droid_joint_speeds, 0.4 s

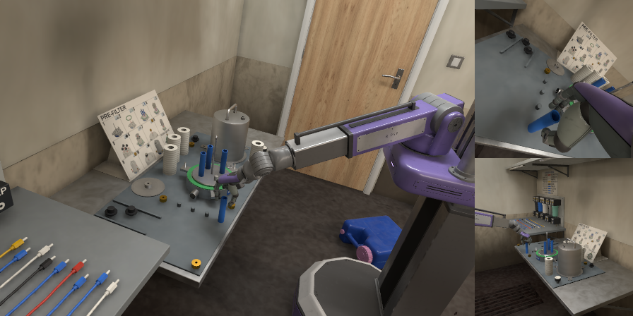R joints -28 73 166 -36 -53 67, 703 263 810, 0 0 -100, 93 -38 0, 38, tips 14 21 122, 24 74 123, 7 74 123, -9 32 79, -18 32 70. Torso joints 706. Base. Camera 533 1252 1555, 13 -86 -49, -96 -22 14

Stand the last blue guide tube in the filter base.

[0.00, -0.01, 0.001, 0.00, 0.01, 0.00, 0.63, 0.002, 0.008, 0.000, 0.000, -0.006, 0.000, 0.000, -0.009, 0.000, 0.000, 0.000, 0.000, 0.000, 0.000, 0.000, 0.000, 0.000, 0.000, 0.000]
